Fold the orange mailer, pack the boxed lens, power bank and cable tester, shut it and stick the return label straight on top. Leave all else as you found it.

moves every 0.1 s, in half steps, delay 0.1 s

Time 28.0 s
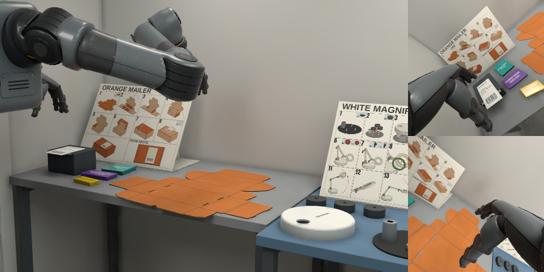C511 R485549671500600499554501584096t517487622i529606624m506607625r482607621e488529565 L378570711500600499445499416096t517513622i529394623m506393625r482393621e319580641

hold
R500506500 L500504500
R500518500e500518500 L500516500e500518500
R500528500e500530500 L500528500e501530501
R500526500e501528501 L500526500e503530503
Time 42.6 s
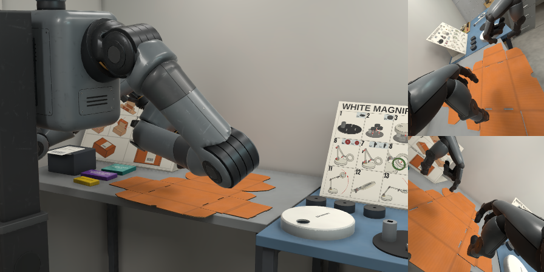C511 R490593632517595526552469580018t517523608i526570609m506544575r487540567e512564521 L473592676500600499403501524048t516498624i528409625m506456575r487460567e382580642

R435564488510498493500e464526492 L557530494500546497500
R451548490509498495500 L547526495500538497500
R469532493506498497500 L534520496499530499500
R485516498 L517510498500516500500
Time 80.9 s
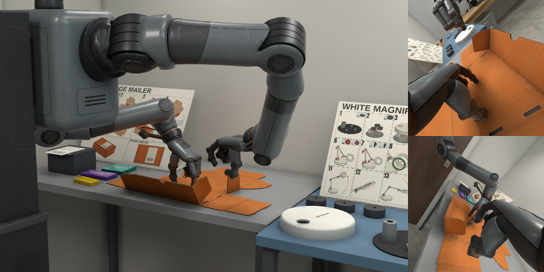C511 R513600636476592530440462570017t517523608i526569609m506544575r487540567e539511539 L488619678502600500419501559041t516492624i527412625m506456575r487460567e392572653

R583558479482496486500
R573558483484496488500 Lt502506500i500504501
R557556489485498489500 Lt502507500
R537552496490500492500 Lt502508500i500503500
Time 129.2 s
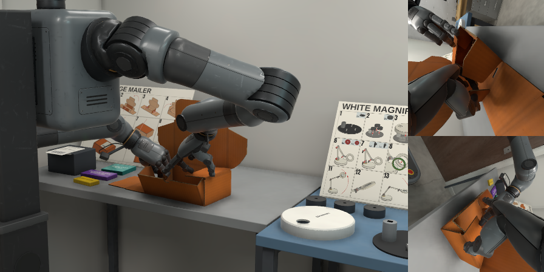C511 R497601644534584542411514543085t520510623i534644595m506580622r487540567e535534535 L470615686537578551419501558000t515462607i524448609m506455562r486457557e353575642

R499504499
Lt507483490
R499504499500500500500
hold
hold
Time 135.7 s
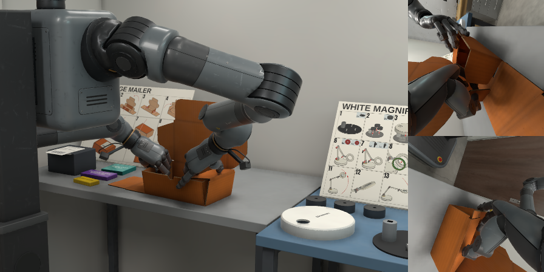C511 R498604647505557582405529485075t519502623i531622616m506564626r487540567e535532533 L470615686537578551419501558000t517462607i524448609m506455563r486457557e353575642

Ri500498501
R499500501497504500500i499495502
R497498500493508498500i500498501
R497498500487514498500i500498501
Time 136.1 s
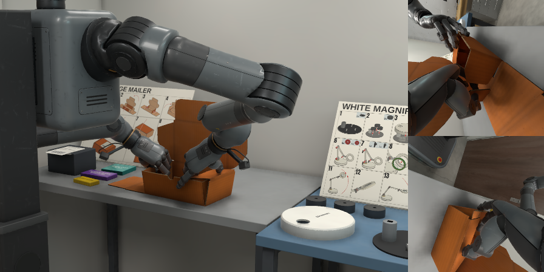C511 R498604647506558581405529487074t519502623i531620616m506564626r487540567e535532533 L470615686537578551419501558000t517462607i524448609m506455563r486457557e353575642

R494498500482520498500i500498501
R492498500480522499500i500498501
R493498501482522498500i500498501
R497500500487516498500i500498501
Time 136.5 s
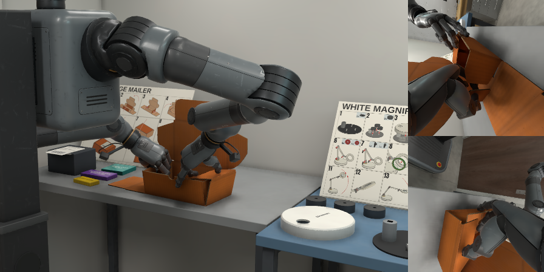C511 R497603646519568571405530497073t519502623i530619617m506564626r487540567e535533534 L470615686537578551419501558000t517462607i524448609m506455563r486457557e353575642

R500500500
hold
Ri500498501
Rt500498500
Rt500501501
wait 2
Rt500501501
Rt500500501
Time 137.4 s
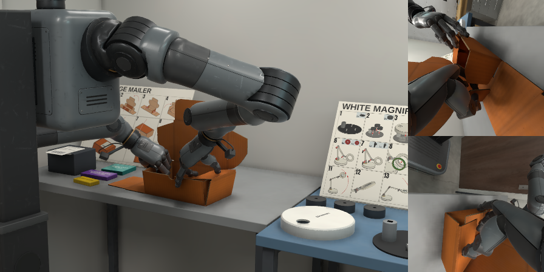C511 R497603646523571567405530500072t519502625i530618617m506564626r487540567e535534535 L470615686537578551419501558000t517462607i524448609m506455563r486457557e353575642

Rt500499500
Rt499496500
Rt499495499
hold
Rt500496499
hold
Rt500499500
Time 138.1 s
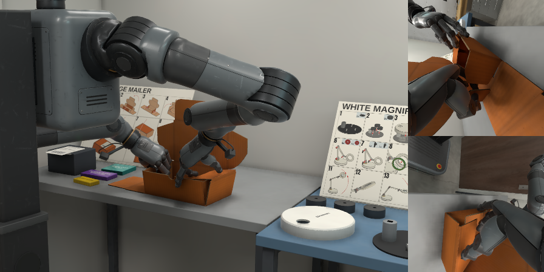C511 R497603646523571567405530500079t518496624i530618617m506564626r487540567e535534535 L470615686537578551419501558000t517462607i524448609m506455563r486457557e353575642

Rt500499500
Rt499492498
Rt498489497
Rt499489496
Rt499491497
Rt499492497
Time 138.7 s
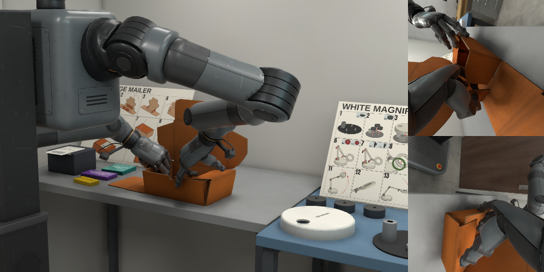C511 R497603646523571567405530500088t517486621i530618617m506564626r487540567e535534535 L470615686537578551419501558000t517462607i524448609m506455563r486457557e353575642

Rt499493497
Rt499494497
Rt499495497
hold
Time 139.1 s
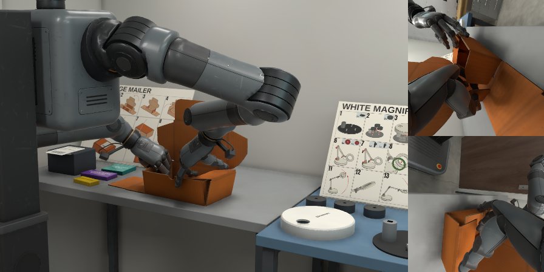C511 R497603646523571567405530500096t516477618i530618617m506564626r487540567e535534535 L470615686537578551419501558000t517462607i524448609m506455563r486457557e353575642

hold
R503504497512508508500i500497502
R505506493522512515500
R503506492529508517500t500501501i500497502
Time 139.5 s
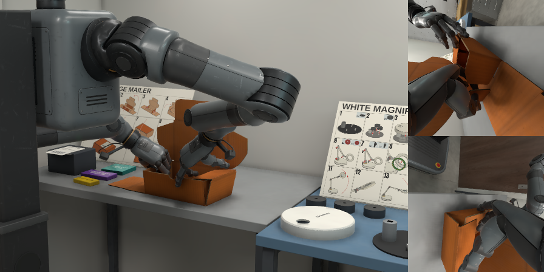C511 R498604646523569569404528503096t515474616i530617618m506564626r487540567e534535533 L470615686538578550419501558000t517462607i524448609m506455563r486457557e353575642

R505508493530504513500
R504506496525500510500t500499500i500497501
R500504500521498508500t500497498i500498501e510474505
R496504504519498507500t500496498e525448534 L501502501
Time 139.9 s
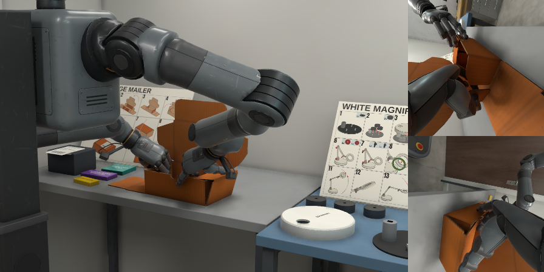C511 R498605644518556581402516511096t515477617i530615619m506564626r487540567e533534526 L470615686537578551419501558000t517462607i524448609m506455563r486457557e353575642

R508506500519500507500i500497502e531420558
R517506498525502510500i500499501e522438558
R513506496526500511500t500497498i500501499
R502504496515496508500t500495497i500504498
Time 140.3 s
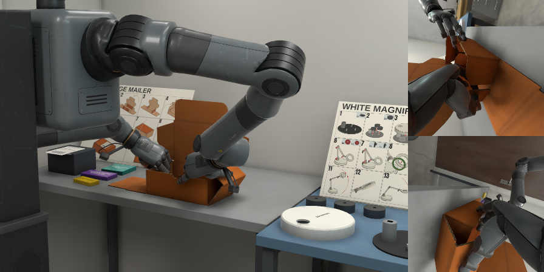C511 R499605645515543589401508512096t515475617i530616619m506564626r487540567e538521536 L470615686538578551419501558000t517462607i524448609m506455563r486457557e353575642

Rt500494496i500503498
hold
Rt501499499i500503498
hold
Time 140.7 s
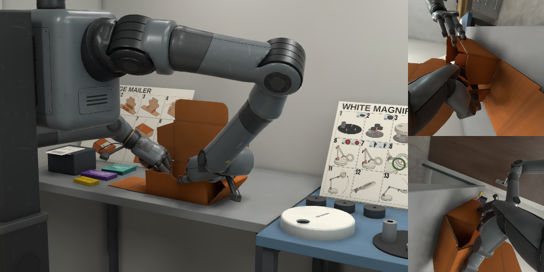C511 R499606644512537592401504511096t514469613i530618618m506564626r487540567e538521538 L470615686537578551419501558000t517462607i524448609m506455563r486457557e353575642

hold
R497500500
hold
hold
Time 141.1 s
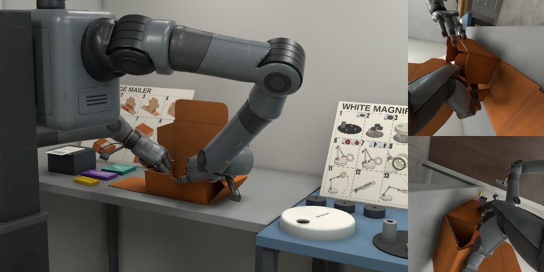C511 R499605644512537592401504511096t514469612i531621616m506564626r487540567e538521538 L470615686537578551419501558000t517462607i524448609m506455563r486457557e353575642

R500500500t501501501i500497502
Rt501505504
Rt501504503
Ri500497502
Ri500496502
